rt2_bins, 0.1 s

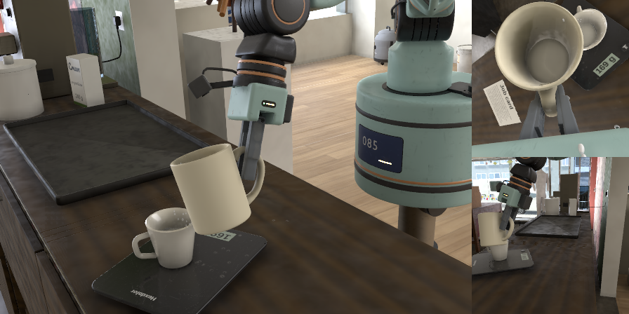R 749 337 146, 35 17 -92, -20 -95 -26, 14. Camera 1074 880 437, -47 -80 -37, -85 52 -6

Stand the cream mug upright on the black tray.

0 128 119 142 124 126 127 255
